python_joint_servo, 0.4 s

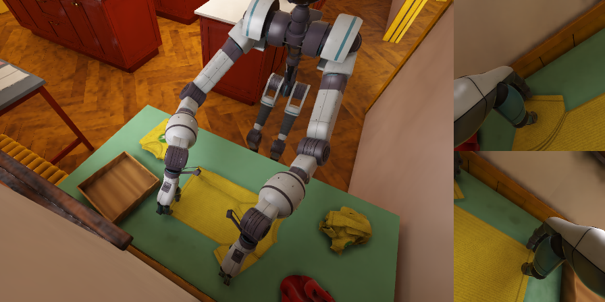R joints 70 24 -42 76 27 -69 31, 914 -168 32, 1 0 -100, 100 1 1, 39, tips 21 28 153, 30 88 155, 5 88 154. L joints 74 11 -26 54 17 -64 16, 998 175 31, 0 0 -100, -100 -1 0, 39, tips 22 -29 153, 30 -88 155, 6 -88 154. Torso joints 485. Base. Camera 1123 200 974, -51 -26 -82, -49 87 2
right.servo_j([1.220, 0.426, -0.733, 1.322, 0.474, -1.203, 0.547])
right.gripper.move(0.039)
right.move_thumb(0.021, 0.028, 0.153)
right.move_index(0.030, 0.088, 0.155)
right.move_middle(0.005, 0.088, 0.154)
left.servo_j([1.295, 0.187, -0.447, 0.946, 0.302, -1.122, 0.274])
left.gripper.move(0.039)
left.move_thumb(0.022, -0.029, 0.153)
left.move_index(0.030, -0.088, 0.155)
left.move_middle(0.006, -0.088, 0.154)
torso.move(0.485)
base.move(0.000, 0.000, 0.000)

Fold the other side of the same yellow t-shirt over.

right.servo_j([1.222, 0.417, -0.735, 1.298, 0.472, -1.187, 0.540])
left.servo_j([1.294, 0.184, -0.447, 0.931, 0.301, -1.107, 0.271])
left.gripper.move(0.040)
left.move_middle(0.006, -0.088, 0.155)
